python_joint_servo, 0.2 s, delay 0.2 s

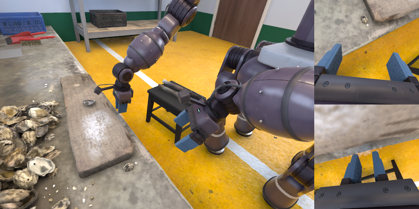R joints 42 34 -7 59 34 -48 6, 561 -437 39, 10 -2 -99, -9 -100 1, 25. L joints 84 27 -100 87 -12 -56 92, 526 -76 164, 52 -38 -77, -59 -81 0, 94. Torso joints 24. Camera 814 186 517, -49 -67 -56, -83 56 6
right.servo_j([0.741, 0.601, -0.126, 1.023, 0.592, -0.836, 0.110])
right.gripper.move(0.025)
left.servo_j([1.466, 0.463, -1.743, 1.525, -0.205, -0.978, 1.612])
left.gripper.move(0.094)
torso.move(0.024)

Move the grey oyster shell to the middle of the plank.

right.servo_j([0.565, 0.699, -0.080, 1.434, 0.582, -1.037, 0.259])
right.gripper.move(0.086)
left.servo_j([1.470, 0.465, -1.742, 1.530, -0.204, -0.981, 1.610])
torso.move(0.023)
